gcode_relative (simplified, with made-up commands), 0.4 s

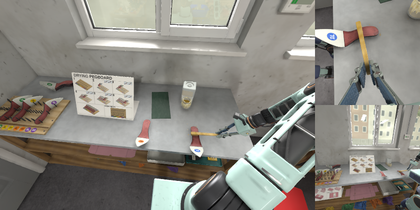R 419 -198 51, 6 52 -85, 100 3 8, 13. Base. Head 6 49. Camera -2 143 763, 66 7 -75, 10 -99 0

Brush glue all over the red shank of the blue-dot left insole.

G91 G1 X0.2 Y-12.5 Z-2.2 A-0.4 B-0.1 C0.0 S9.2
